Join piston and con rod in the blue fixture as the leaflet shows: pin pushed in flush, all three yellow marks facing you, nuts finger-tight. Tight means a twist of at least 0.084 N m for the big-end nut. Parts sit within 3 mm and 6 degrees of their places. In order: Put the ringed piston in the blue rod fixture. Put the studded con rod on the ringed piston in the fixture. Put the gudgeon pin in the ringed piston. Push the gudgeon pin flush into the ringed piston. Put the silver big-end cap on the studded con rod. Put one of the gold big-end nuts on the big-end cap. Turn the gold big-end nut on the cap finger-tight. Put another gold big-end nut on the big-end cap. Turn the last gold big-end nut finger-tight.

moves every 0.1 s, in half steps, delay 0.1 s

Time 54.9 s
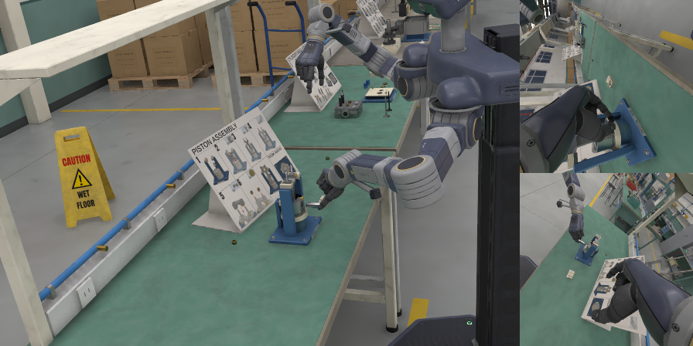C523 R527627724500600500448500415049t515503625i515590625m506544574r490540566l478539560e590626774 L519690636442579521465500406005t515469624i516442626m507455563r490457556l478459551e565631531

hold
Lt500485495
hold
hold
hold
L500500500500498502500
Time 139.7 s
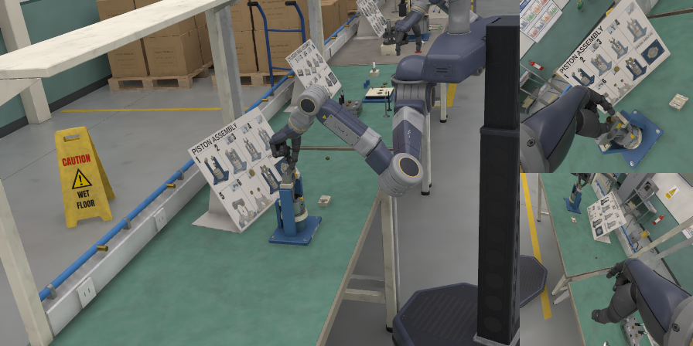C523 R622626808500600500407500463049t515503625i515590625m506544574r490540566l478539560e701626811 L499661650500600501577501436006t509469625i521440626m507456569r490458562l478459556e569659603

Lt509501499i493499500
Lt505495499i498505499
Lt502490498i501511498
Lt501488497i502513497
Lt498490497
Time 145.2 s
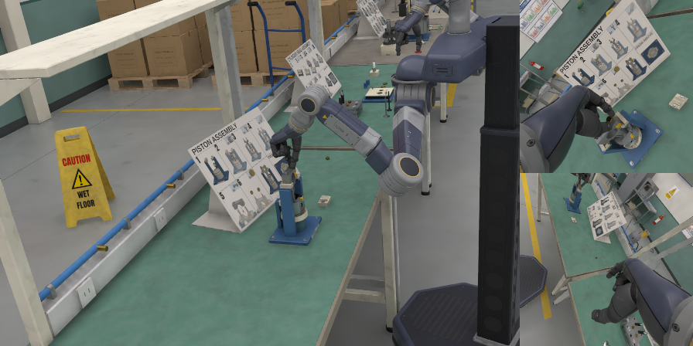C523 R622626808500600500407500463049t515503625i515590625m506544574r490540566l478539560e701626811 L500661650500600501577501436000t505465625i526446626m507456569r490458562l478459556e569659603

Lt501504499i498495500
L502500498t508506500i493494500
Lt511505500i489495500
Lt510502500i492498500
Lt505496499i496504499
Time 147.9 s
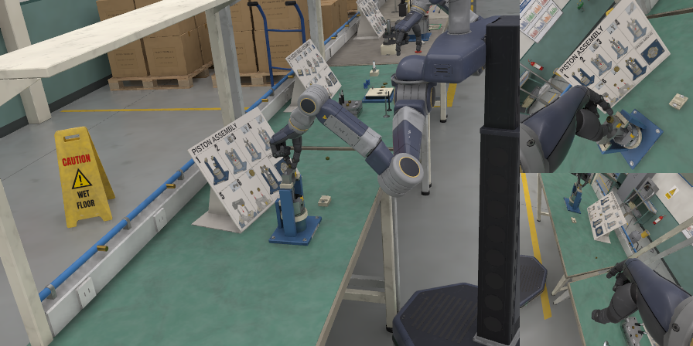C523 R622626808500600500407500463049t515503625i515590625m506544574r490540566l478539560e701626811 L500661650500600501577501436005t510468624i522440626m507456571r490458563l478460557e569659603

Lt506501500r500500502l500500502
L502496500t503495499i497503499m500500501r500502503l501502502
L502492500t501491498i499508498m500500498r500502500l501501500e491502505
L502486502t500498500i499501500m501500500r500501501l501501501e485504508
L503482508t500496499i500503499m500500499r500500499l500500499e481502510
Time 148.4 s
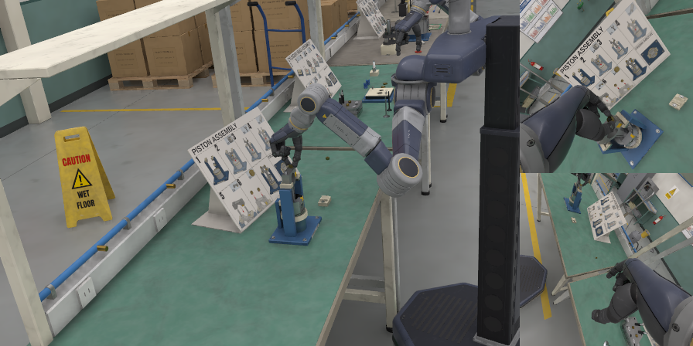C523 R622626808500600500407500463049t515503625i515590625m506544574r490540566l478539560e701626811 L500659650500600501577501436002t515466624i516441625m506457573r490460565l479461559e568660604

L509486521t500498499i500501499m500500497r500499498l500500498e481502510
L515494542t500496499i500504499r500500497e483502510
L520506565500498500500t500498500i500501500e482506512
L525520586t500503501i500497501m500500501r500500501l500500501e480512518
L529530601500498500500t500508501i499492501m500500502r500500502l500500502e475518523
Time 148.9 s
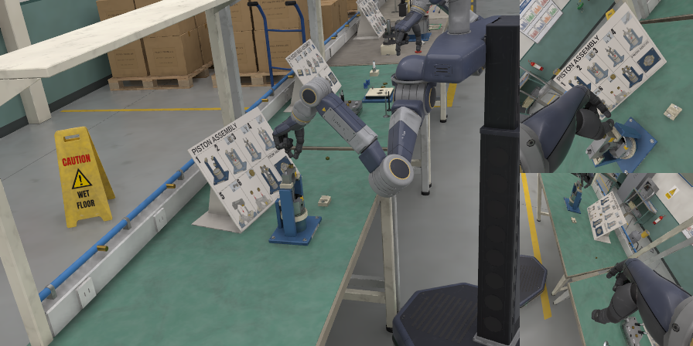C523 R622626808500600500407500463049t515503625i515590625m506544574r490540566l478539560e701626811 L504661667500600500577500436000t515464624i516442624m506456571r490460563l479461557e563661607

L533534607500498500500t500510501i499491501m500500502e468516528
L533536607500498500500m500500502r500500502l500500502e461514533
L533534607m500500502e455510539
L533534607502498500500e450508544
L531534607502496500500
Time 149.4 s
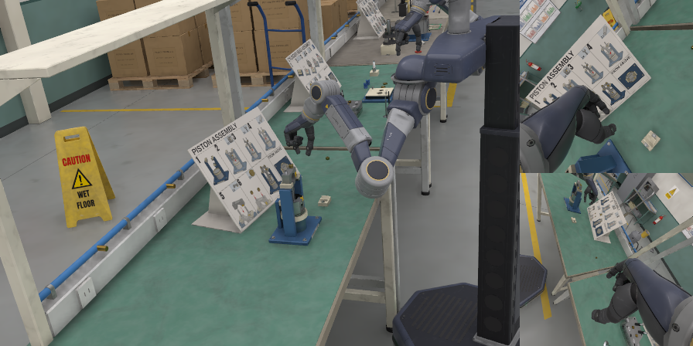C523 R622626808500600500407500463049t515503625i515590625m506544574r490540566l478539560e701626811 L513671696500600500579500438012t515473624i515434625m506456574r490459566l478461560e552665617

L531534607
L533534607500498500500
L533536605500498500500
L531536605e449498586
L531534605502498500500e456496593
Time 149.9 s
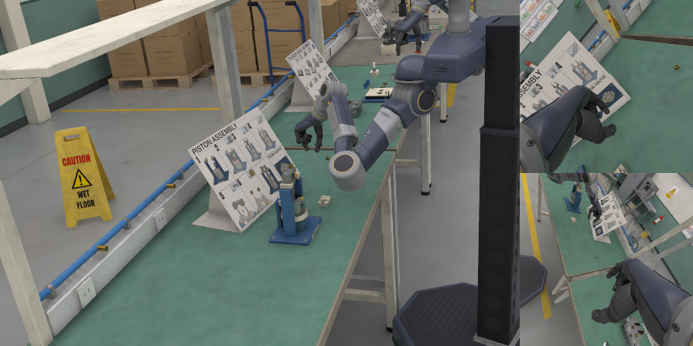C523 R622626808500600500407500463049t515503625i515590625m506544574r490540566l478539560e701626811 L521681726500600500580500440012t515473624i515434625m506456574r490459566l478461560e536665638

L531534607502496500500e463500600
L533534607e473502603
L533534605500498500500e481500604
L531534605e491498604
L531536605502498502500e499498603
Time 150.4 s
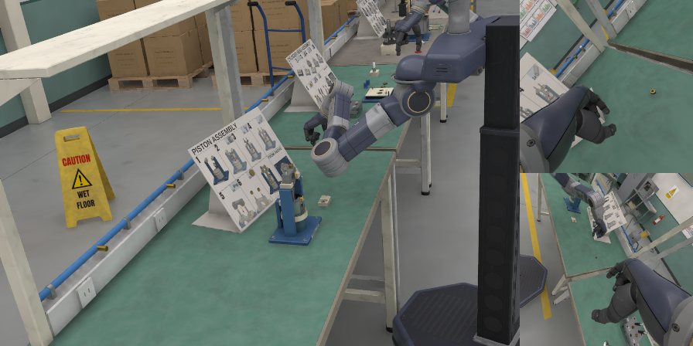C523 R622626808500600500407500463049t515503625i515590625m506544574r490540566l478539560e701626811 L529689752501600499581499442012t515473624i515434625m506456574r490459566l478461560e529665666

L529534601502496502500e506498598
L527528590e511496586
R501498496 L521522573e513496568
L514516550e512496548
L508508529
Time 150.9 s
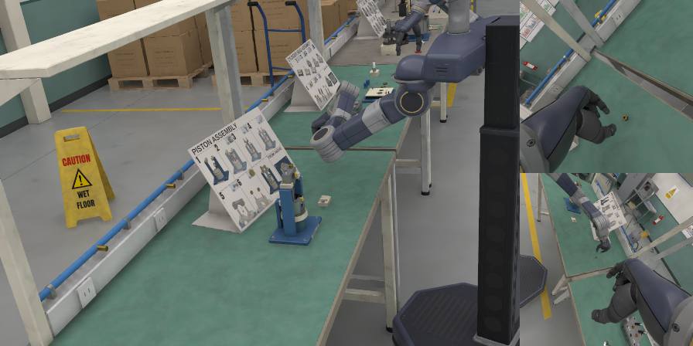C523 R622627808500600500407500463049t515503625i515590625m506544574r490540566l478539560e701626811 L536697775500600499582500443012t515473624i515434625m506456574r490459566l478461560e532664687

L503502510
hold
hold
hold
hold
hold
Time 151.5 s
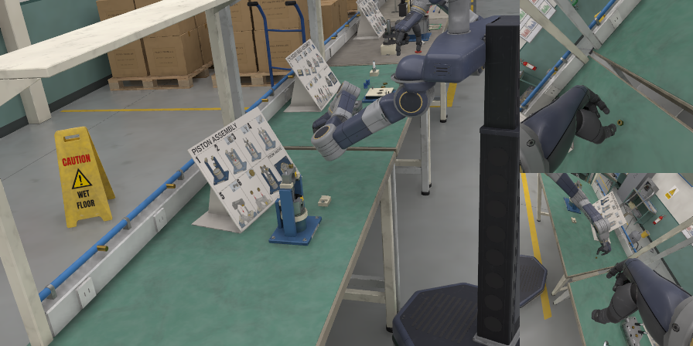C523 R622626808500600500407500463049t515503625i515590625m506544574r490540566l478539560e701626811 L536697777500600500582500443012t515473624i515434625m506456574r490459566l478461560e532664688

hold
R499498494 L499498496
hold
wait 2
L500506498500498500500
L500514498
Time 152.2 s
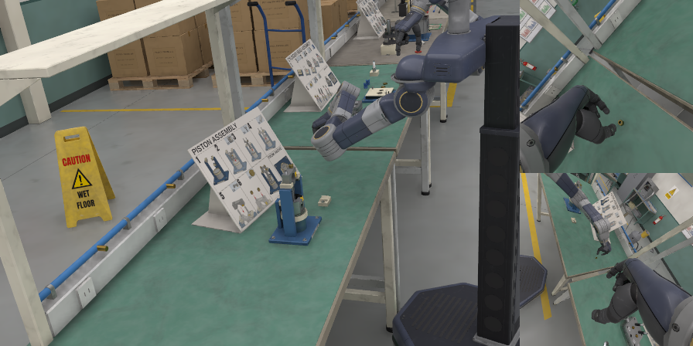C523 R622626808500600500407500463049t515503625i515590625m506544574r490540566l478539560e701626811 L536698777500600500583500444012t515473624i515434625m506456574r490459566l478461560e532664688

L501524496
L501532496
L500536498500498500500
L500536498
L500532498
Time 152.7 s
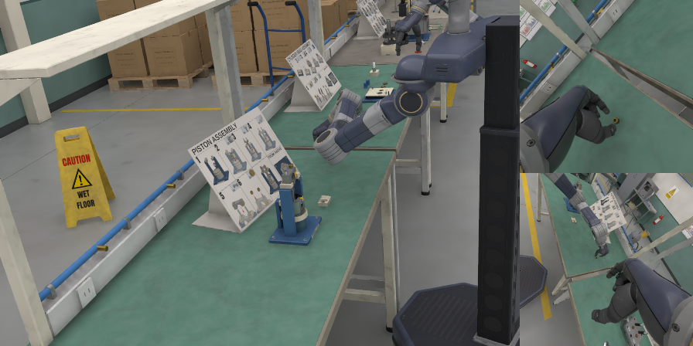C523 R622626808500600500407500463049t515503625i515590625m506544574r490540566l478539560e701626811 L536708777500600499583500444012t515473624i515434625m506456574r490459566l478461560e535668687

L500522498e501506494
L501516496e501502496
L501510496e501502496
hold
L500500498
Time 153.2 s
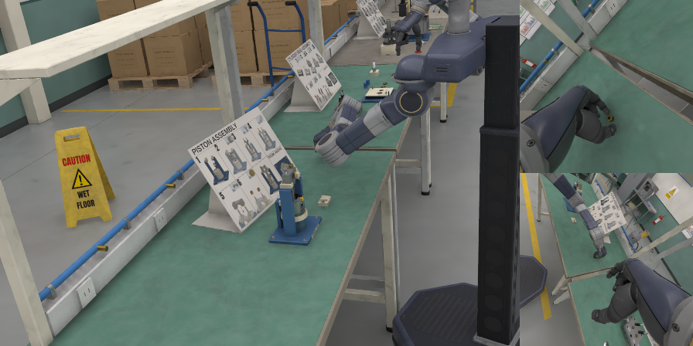C523 R622626808500600500407500463049t515503625i515590625m506544574r490540566l478539560e701626811 L536711776500600500583500444012t515473624i515434625m506456574r490459566l478461560e535669686

Lt500495500i500503500
Lt500494500i500504500
Lt500494500i500504500
Lt499495500i500505500
Lt499496500i500505500
Lt500495500i501505500
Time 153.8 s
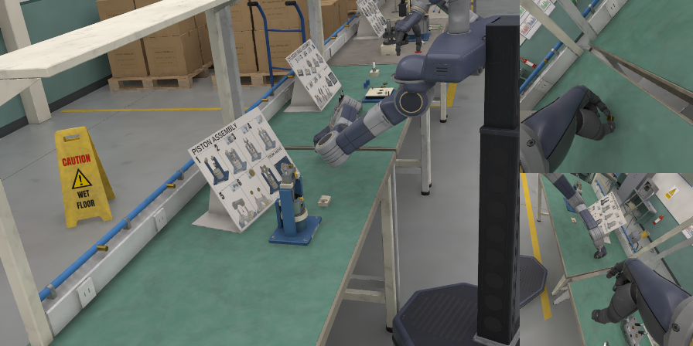C523 R622626808500600500407500463049t515503625i515590625m506544574r490540566l478539560e701626811 L536711776500600500583500444002t515466625i515440626m506456574r490459566l478461560e535669686

Lt501497499i501503499
Lt501493497i501507497m500500498r500500499l501500498
Lt501491497i501509497m500500497r500500497
Li501508497m500500497l501500497
Lm500500497r500500497
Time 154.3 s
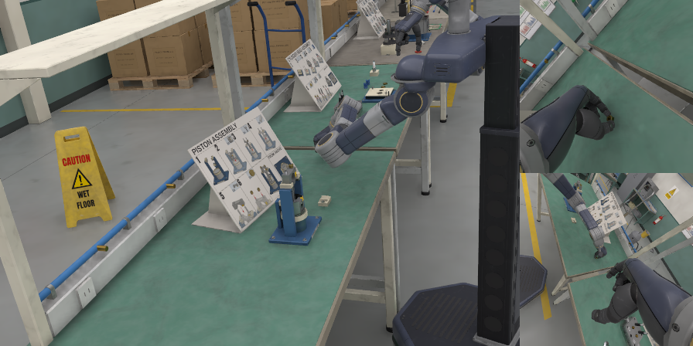C523 R622626808500600500407500463049t515503625i515590625m506544574r490540566l478539560e701626811 L536711776500600500583500444001t515465624i516441625m506456572r491460563l479461558e535669686

Lm500500497r500500497l500500497
Lm500500497
L500498498m500500497r499500497l500500498
L500492498i501508498m500500497l500499498
L501484496m500500497r500499497l500499498
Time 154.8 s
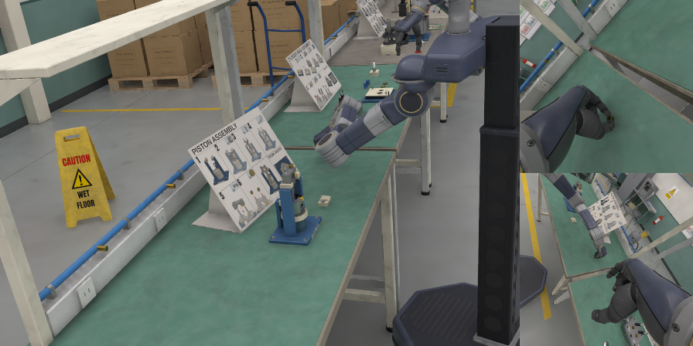C523 R622626808500600500407500463049t515503625i515590625m506544574r490540566l478539560e701626811 L536711776500600499583500444001t515465624i516441625m507456568r490460560l479461554e535669686

L498472488
L493462475m500500497r500499498l500499498
L488456454
L482450435500502500500e481490445
L477446414m500499499r500499499l500499499e479490425
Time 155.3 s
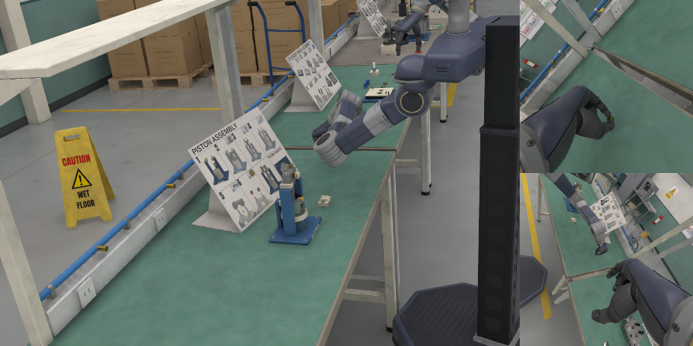C523 R622626808500600500407500463049t515503625i515590625m506544574r490540566l478539560e701626811 L534702770500600500583500444001t515464624i516441625m507456564r490459557l478459551e532667679

L473446400500502498500e485492411
L471448393500502498500e494494404
L471446393500504500500e500492405
L471446393e506490406
L471448393498502500500e514488407
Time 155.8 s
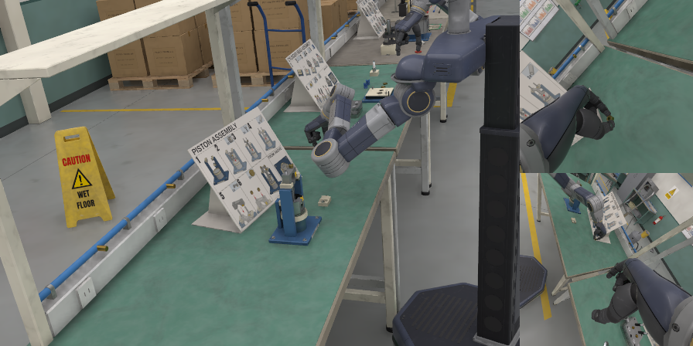C523 R622626808500600500407500463049t515503625i515590625m506544574r490540566l478539560e701626811 L525686740500600501581501442001t515464624i516441625m507455563r490458556l478458551e531665653

L471446393498502500500e522486410
L471446393498504500500e527486413
L471446393e533488416
L471446395e536486422
L471448395500502498500e542488427
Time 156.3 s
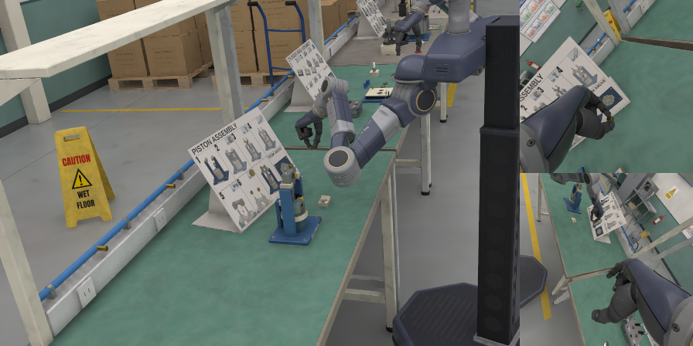C523 R622626808500600500407500463049t515503625i515590625m506544574r490540566l478539560e701626811 L518673714499600500580501440001t515464624i516441625m507455563r490458556l478458551e539662629

L471448393498504498500e540486437
L471446393e540486443
L471446395500502500500e541482449
L471450395500502500500e540484453
L471456393500502500500e537486460
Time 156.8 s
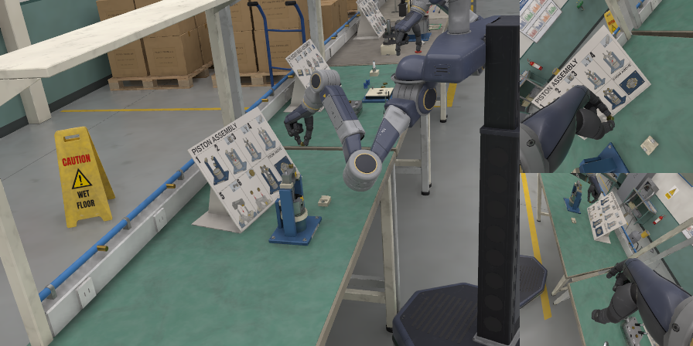C523 R622626807500600500407500463049t515503625i515590625m506544574r490540566l478539560e701626811 L509658686500600500579500438001t515464624i516441625m507455563r490458556l478458551e551658614

L470466391498502500500e537492466
L470476389498504500500e538494471
L468486385e538496475
L470496385500502500500e535498478
L473504398e528500483
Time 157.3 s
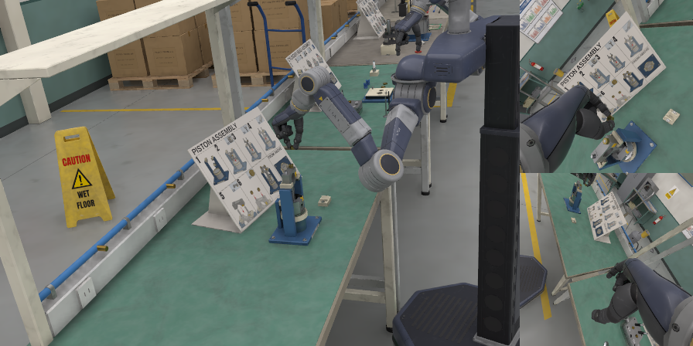C523 R622626807500600500407500463049t515503625i515590625m506544574r490540566l478539560e701626811 L500652653500600500577500436001t515464624i516441625m507455563r490458556l478458551e561657606

L477508412500502502500e522500489
L484514437
L491518463
L498516482498500500500
L501512494
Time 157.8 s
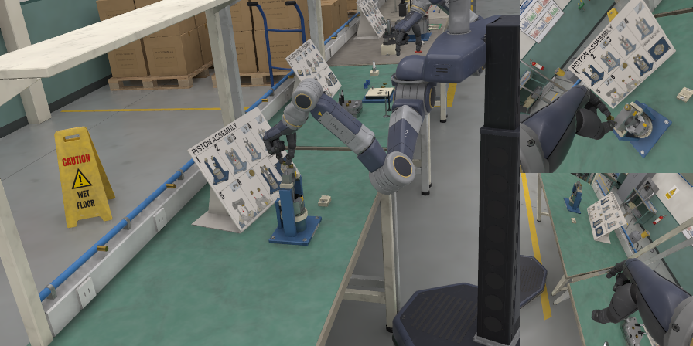C523 R622626807500600500407500463049t515503625i515590625m506544574r490540566l478539560e701626811 L495655638500600500576500435001t515464624i516441625m507455563r490458556l478458551e565659604

L502506500
hold
hold
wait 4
R504500501 L504500501
hold
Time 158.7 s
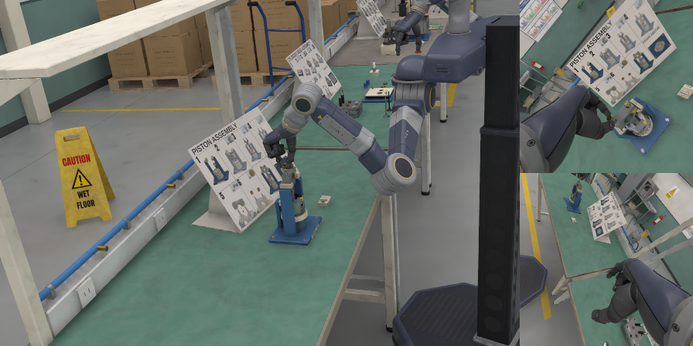C523 R622626807500600500407500463049t515503625i515590625m506544574r490540566l478539560e701626811 L495656638500600500576500435001t515464624i516441625m507455563r490458556l478458551e565659605

hold
hold
L502500500
L502504498
L502508498
L502510498
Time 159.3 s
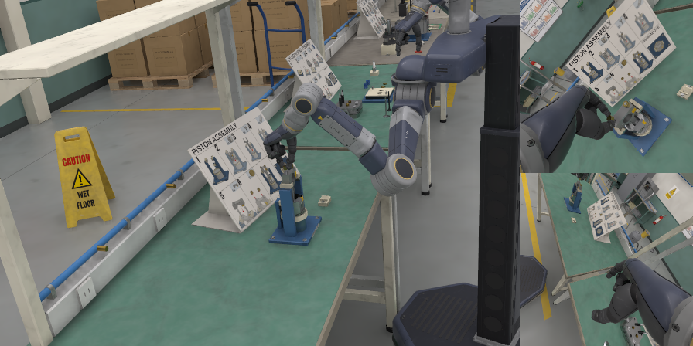C523 R622626808500600500407500463049t515503625i515590625m506544574r490540566l478539560e701626811 L496658638500600500576500435001t515464624i516441625m507455563r490458556l478458551e566660605

L502508498
L500508498
L500506500
L502504500
hold
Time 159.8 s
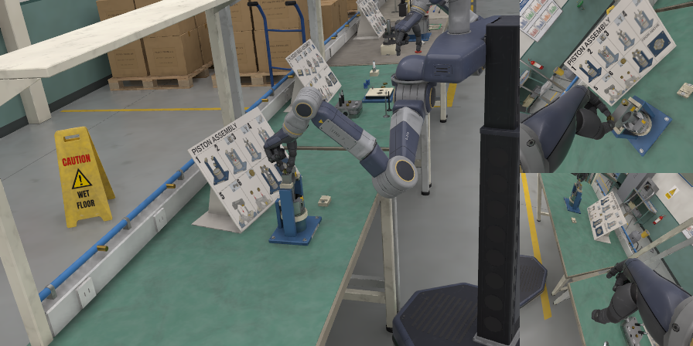C523 R622626808500600500407500463049t515503625i515590625m506544574r490540566l478539560e701626811 L496660638500600500576500435001t515465624i516441625m507455563r490458556l478458551e566662605

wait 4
Lt501496499i501504499m500500501r500500501l500500501
Lt500504500i500496500m500500502r500501502
Lt500505500i500495500m500500503r500501503l500501502
hold
Lt501502500i499498500m500500502r500500502l501501502
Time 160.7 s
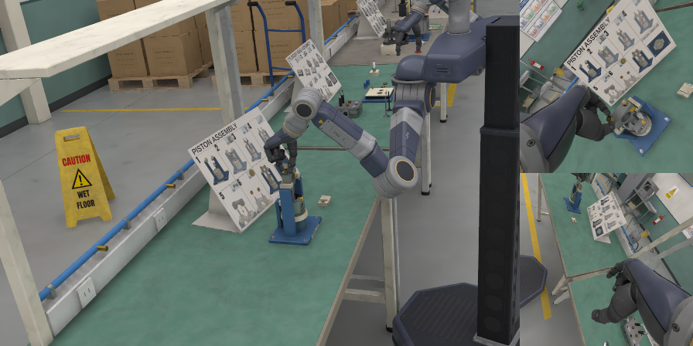C523 R622626808500600500407500463049t515503625i515590625m506544574r490540566l478539560e701626811 L496660638500600500576500435009t515470624i515436625m507455566r490459559l478459553e566662605

Lm500500502
Lt501499500i500501500r500500502
Lt501495499i501505499m500500502l500500501
Lt501489498i502510498
Lt501487498i502513498l500500501
Lt498489498i501511498
Lr500500501
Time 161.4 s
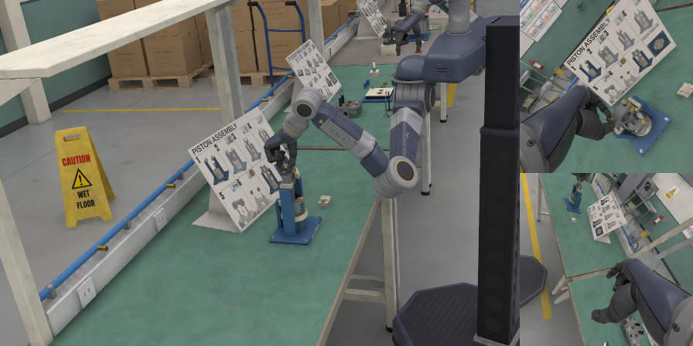C523 R622626808500600500407500463049t515503625i515590625m506544574r490540566l478539560e701626811 L496660638500600500576500435001t516465625i516442626m507455569r490459561l478459555e566662605

Lt497489497i502510496
Li503510496m500500501
Lt498488497i504511497
Lt498487497
Lt499486497i503511497
